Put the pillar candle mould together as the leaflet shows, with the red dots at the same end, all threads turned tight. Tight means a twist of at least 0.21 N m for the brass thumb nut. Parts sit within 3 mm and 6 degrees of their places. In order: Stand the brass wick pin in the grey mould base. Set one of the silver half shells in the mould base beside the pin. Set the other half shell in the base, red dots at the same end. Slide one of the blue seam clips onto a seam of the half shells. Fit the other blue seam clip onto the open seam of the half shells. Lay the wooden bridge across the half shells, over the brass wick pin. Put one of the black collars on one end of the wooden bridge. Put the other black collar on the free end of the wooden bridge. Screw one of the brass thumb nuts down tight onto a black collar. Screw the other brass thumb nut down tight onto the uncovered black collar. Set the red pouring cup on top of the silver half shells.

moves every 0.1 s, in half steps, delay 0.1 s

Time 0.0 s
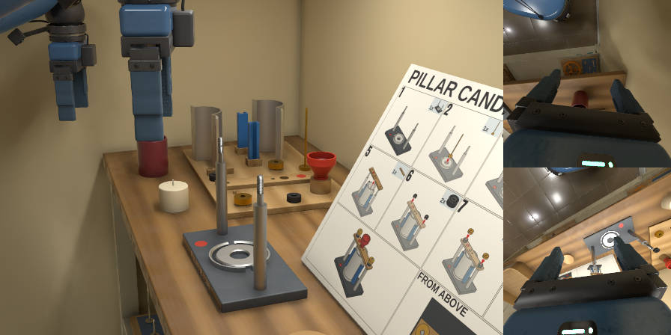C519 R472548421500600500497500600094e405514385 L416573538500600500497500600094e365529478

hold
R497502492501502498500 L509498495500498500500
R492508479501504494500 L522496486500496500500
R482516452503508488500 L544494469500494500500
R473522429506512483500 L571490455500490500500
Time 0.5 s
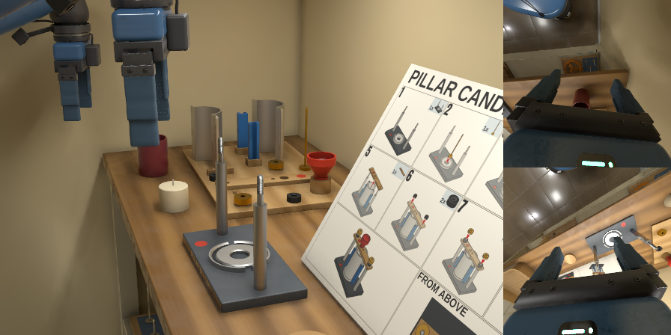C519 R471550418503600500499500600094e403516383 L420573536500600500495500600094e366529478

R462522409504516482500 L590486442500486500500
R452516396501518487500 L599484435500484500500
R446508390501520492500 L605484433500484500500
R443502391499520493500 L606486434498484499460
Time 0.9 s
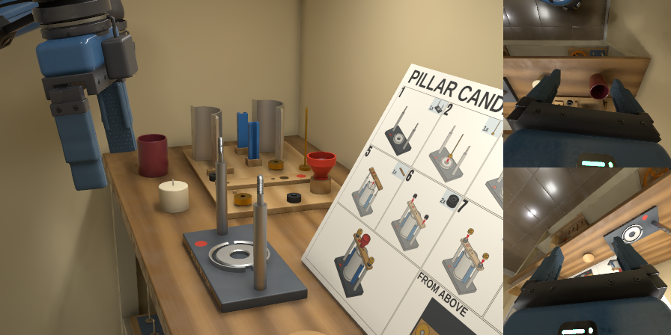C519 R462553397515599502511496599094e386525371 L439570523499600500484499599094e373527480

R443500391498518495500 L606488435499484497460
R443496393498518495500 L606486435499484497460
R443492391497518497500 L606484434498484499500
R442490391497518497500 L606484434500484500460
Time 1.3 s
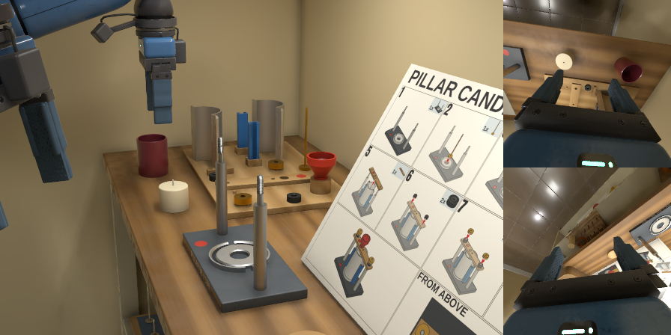C519 R449553374520598499525496597094e368529362 L463567509500600500472500596077e387524481

R442490391496520498500 L605486433501484498460
R442488391496520498500 L605486433499482497468
R445486397496518498500 L600486437498484499500
R448486405497516497500 L593486443500486500500
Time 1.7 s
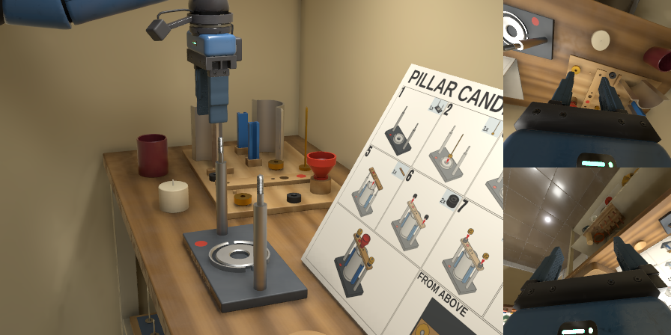C519 R436550350522597495538496592094e354529361 L485564494499600500460500592040e405515479

R460490423497514497500 L575488455501488498500
R473494448496510498500 L551492470499492497500
R486496472 L526496485
R494498489 L511498496
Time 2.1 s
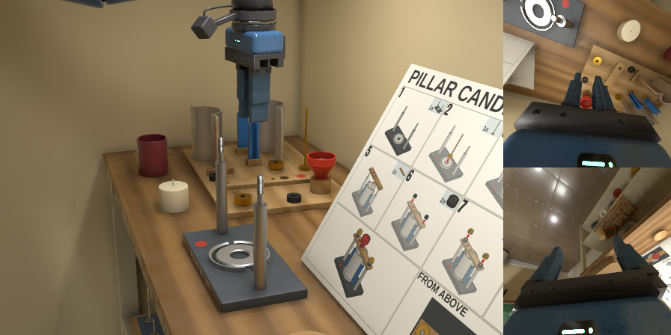C519 R428548335523597492546496589094e348529365 L500562485500600500453500588024e420504476

hold
hold
hold
B502502501
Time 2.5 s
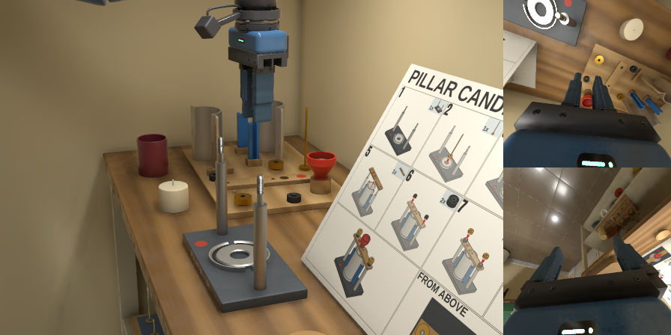C519 R428548335523597491546497589094e348529366 L500562485500600500453500588024e421503476

B507506503
B513512505
B519517508
B524522511
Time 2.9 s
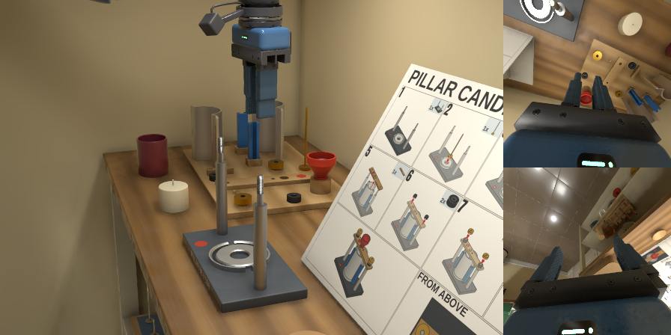C519 R430548337523597492546497589094e352529368 L502561488500600500453500588024e423503479

B528526513
B531529513
B532530514
B532530514
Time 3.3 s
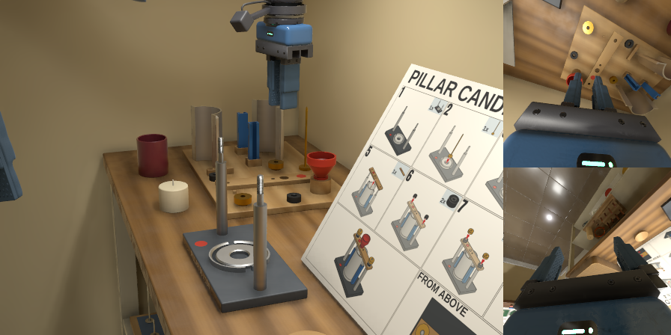C519 R448548355523597492542497591094e365529380 L513562509500600500449500586024e432503493

R498498499 B531528514
B528526512
B524522511
B519518509
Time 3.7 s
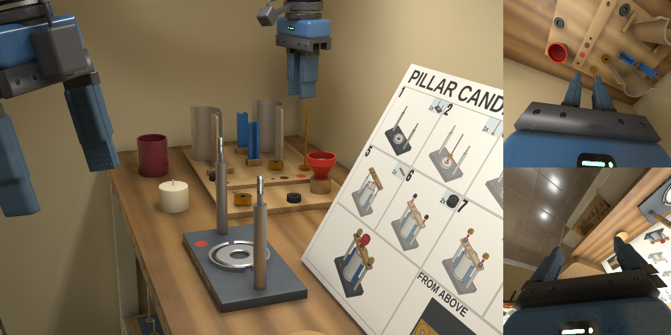C519 R461548371524597493538497592094e379529394 L520563526500600500446500584024e442503510

B514513506
B508507503
hold
hold
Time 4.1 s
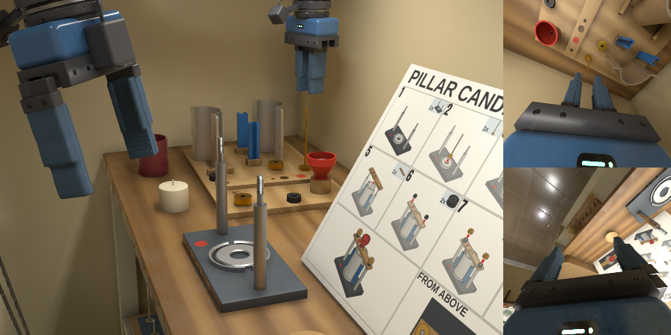C519 R469548380524597493537498593094e386529401 L525563537500600499444500583024e446503519

hold
hold
hold
hold
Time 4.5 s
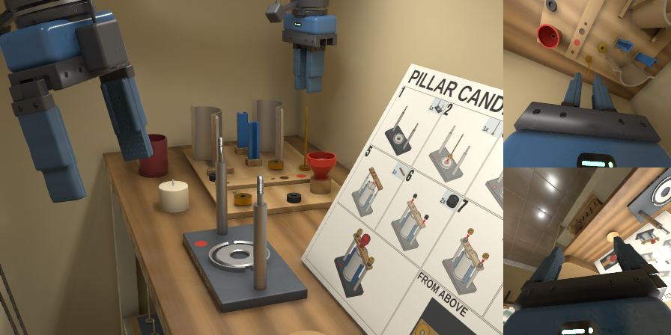C519 R468548379524597494537497593094e386529401 L524562535500600500444500583024e446503518

L501512505
L497522505
L495534504
L497544505
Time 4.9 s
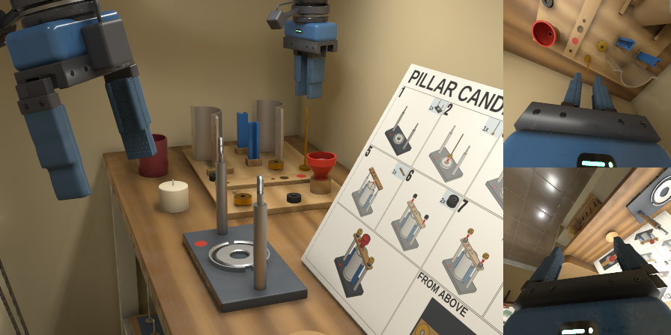C519 R468548379524597494537497593094e386529401 L524566537500600500444500583024e446503519

L499550506
L500552504
L500542500
L500528500500500500476
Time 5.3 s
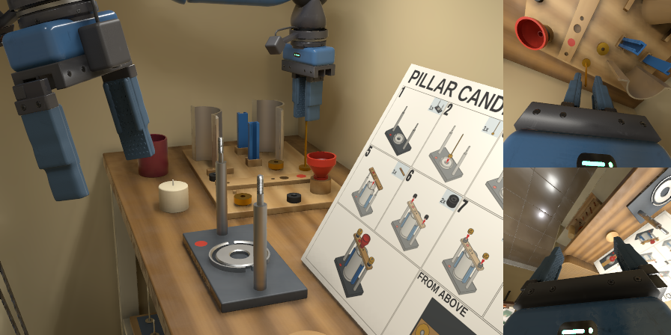C519 R468548379524597494537497593094e386529401 L524577538500600500444500583024e447502520

L500514500
L500504500
hold
hold
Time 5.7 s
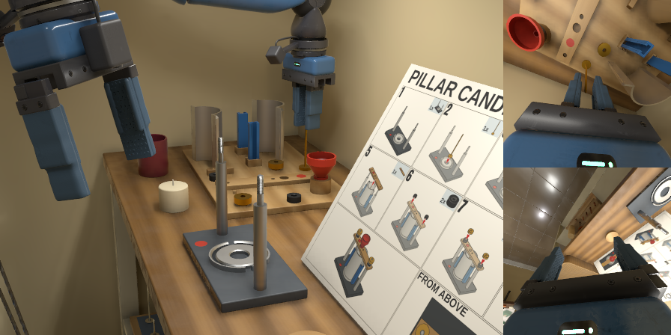C519 R468548379524597494537497593094e386529401 L524580538500600500444500583024e449500520

hold
hold
hold
hold
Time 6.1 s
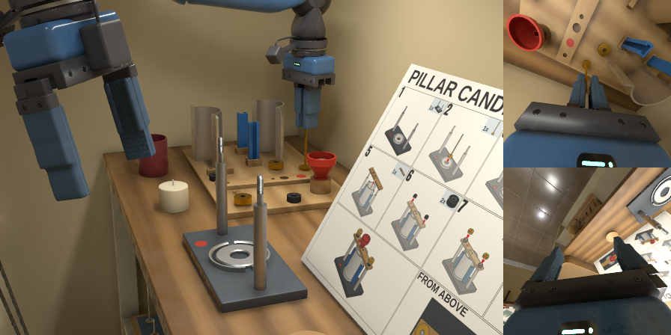C519 R468548379524597494537497593094e386529401 L524580538500600500444500583006e449501520

hold
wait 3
L499500497
hold
L498498499
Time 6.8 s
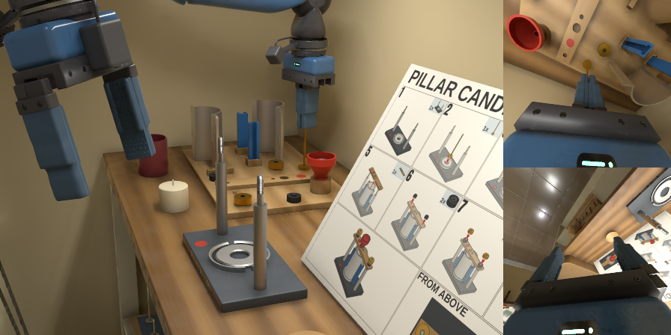C519 R468548379524597494537497593094e386529401 L524580537500600500444500583003e449501520

hold
hold
L500484500
L501470498
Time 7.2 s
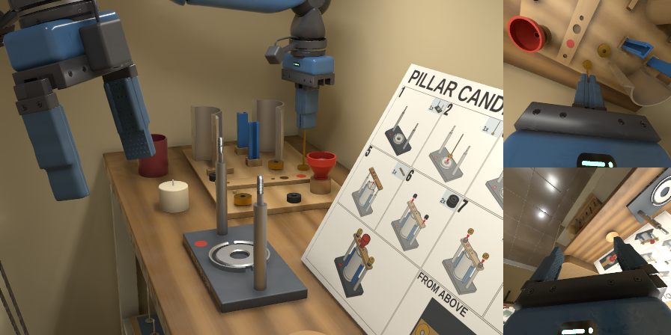C519 R468548379524597494537497593094e386529401 L524580537500600500444500583003e448501520

L495462488
L488460472500502500500
L478462446502506501500
L470464420501506503500
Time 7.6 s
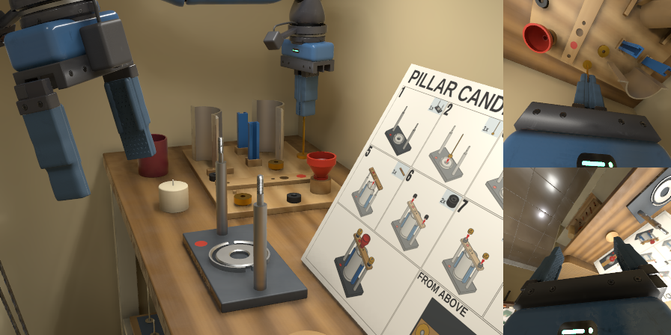C519 R468548379524597494537497593094e386529401 L523572535500600500445500583003e445505518

L464466403501508503500
L463466397499508502500
L462470395500508500500
L463472393500508500500
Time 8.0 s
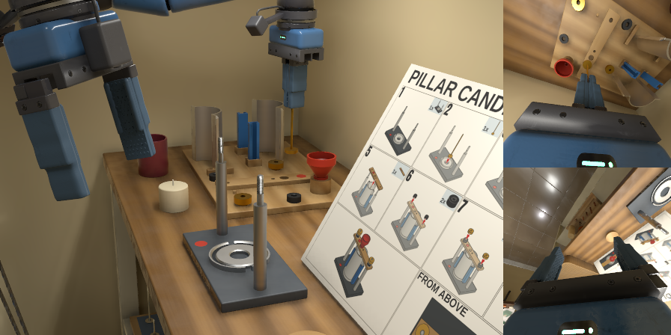C519 R468548379524597494537497593094e386529401 L515564515499600501449499586003e436513509

L464476391499508502500
L465480389499510502500
L466488388499510502500
L468496389499508502500
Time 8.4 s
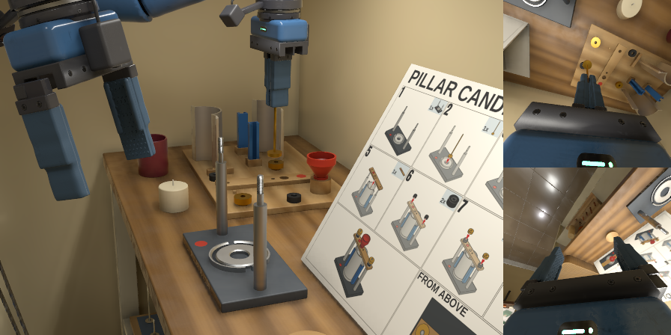C519 R468548379524597494537497593094e386529401 L507559491499600501455499589003e430517499

L469508390499508502500
L468520391498508499500
L471534395498508499500
L473544399498508499500
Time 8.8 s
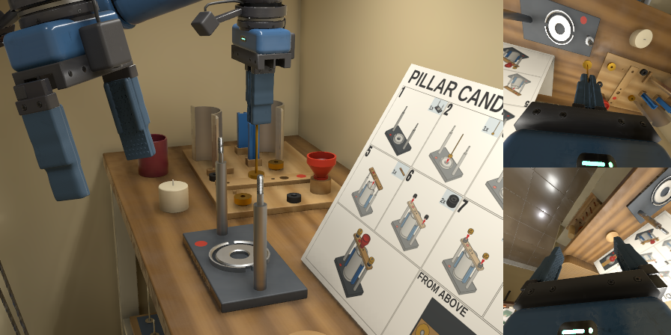C519 R468548379524597494537497593094e386529401 L500560467499600501461499592003e426518491

L479548409498508499500
L482546423498506499500
L488538449498504499500
L493528473
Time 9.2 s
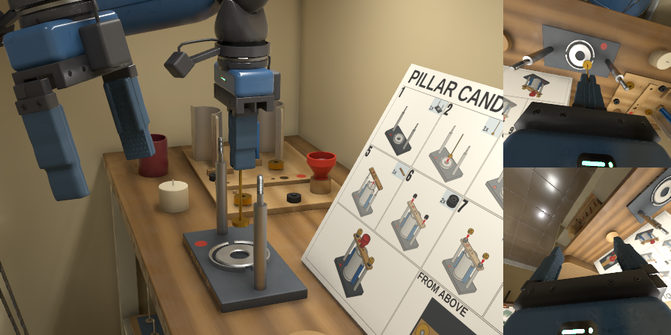C519 R468548379524597494537497593094e386529401 L495571447499600501466499594003e425517483

L497516489
hold
hold
hold
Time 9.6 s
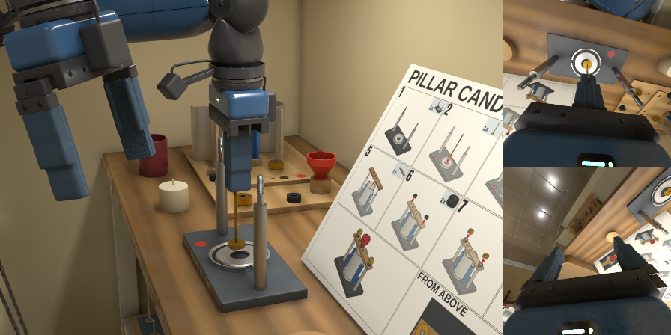C519 R468548379524597494537497593094e386529401 L494575443500600500467500594003e424517482

L504508500
L507516500
L505518499
L502516501
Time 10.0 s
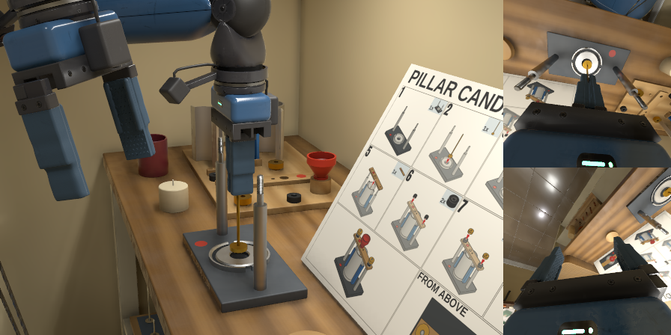C519 R468548379524597494537497593094e386529401 L495577443500600500467500594003e425516482

L499510502
hold
hold
L500500500500500500515
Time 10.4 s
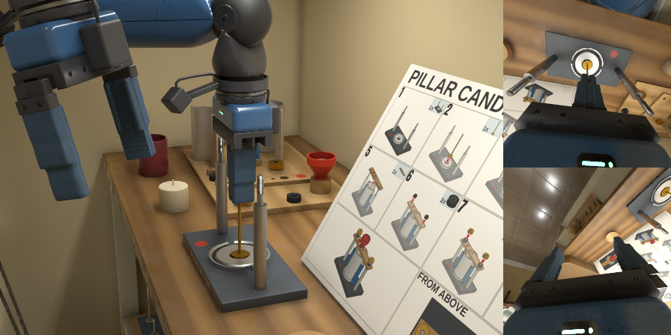C519 R468548379524597494537497593094e386529401 L495579443500600500467500594003e425516482

hold
hold
hold
hold
hold
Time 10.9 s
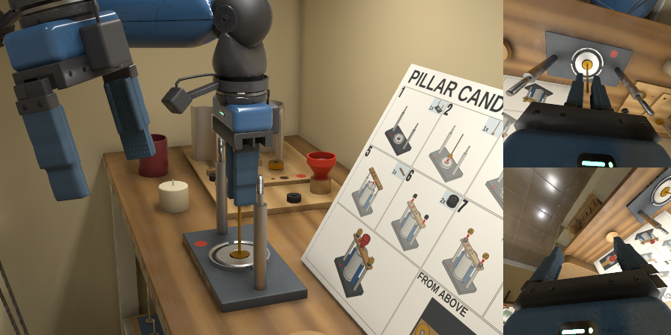C519 R468548379524597494537497593094e386529401 L495579443500600500467500594018e425516482

L498496499
L500482500
L500466500
L501446503
L499434509500496500508
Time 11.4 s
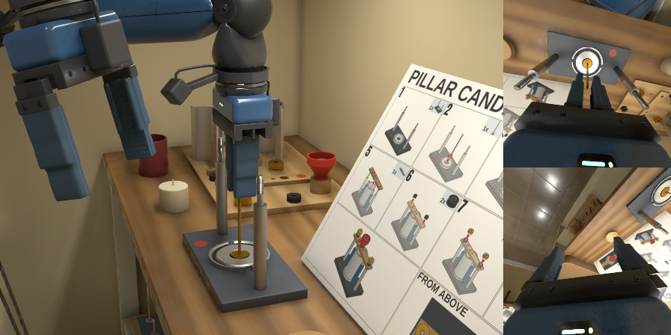C519 R468548379524597494537497593094e386529401 L495576443500600500467500594018e425516482

L499434534501480498500
L498442563499464497500
L495458592499452497500
L494474610498442499500
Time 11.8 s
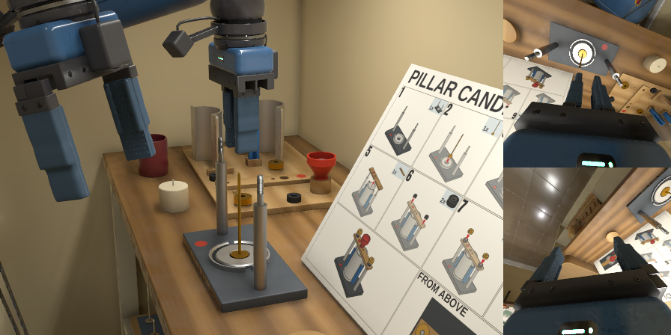C519 R468548379524597494537497593094e386529401 L495563448501600500457501590020e424518485

L491494620497438498500
L487508622499438497500
L484514623500440500500
L482514622499440502500
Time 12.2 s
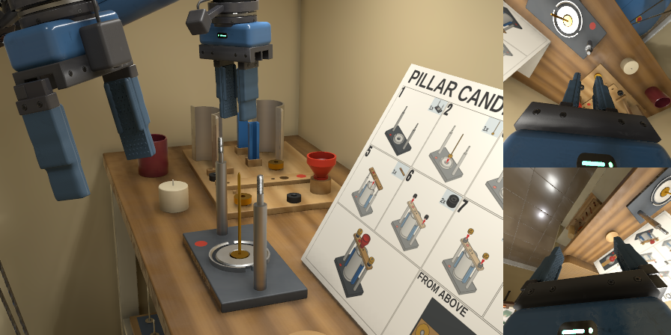C519 R468548379524597494537497593094e386529401 L493559476504600499420504560026e417523496

L481516621499440502500
L480516622499440502500
L480514622501440503500
L480514622501440503500
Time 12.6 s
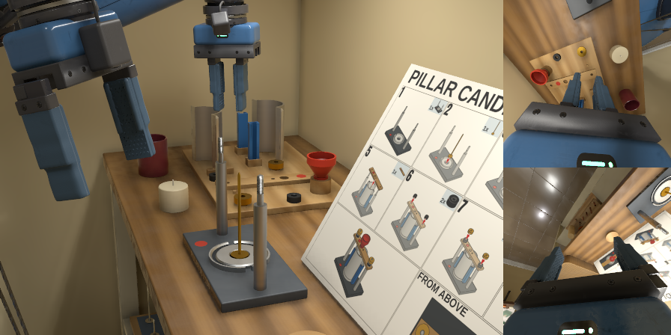C519 R468548379524597494537497593094e386529401 L489562502503600498402503518026e411525504

L480514622501442503500
L481514621501442503500
L483514613501444503500
L484514599502450504500
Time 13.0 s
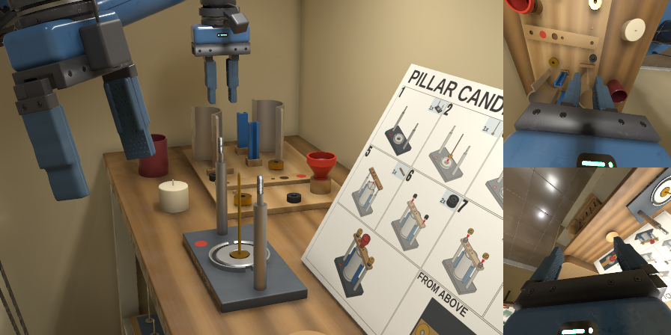C519 R468548379524597494537497593094e386529401 L485565529501600499404501473026e409526511

L487510574503464502500
L494508545502478501500
L497504521
L499500506501498498500
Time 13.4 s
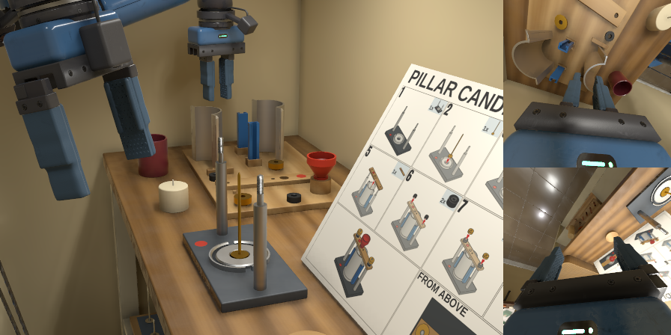C519 R468548379524597494537497593094e386529401 L482568546500600499415499447026e410525516

L500500500
hold
hold
hold
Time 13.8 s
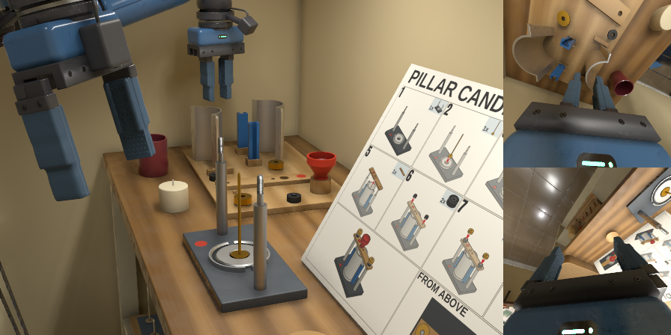C519 R468548379524597494537497593094e386529401 L482568546501600500416500446026e410525516

L501512498
L502526497
L499544497
L501552498502502501500
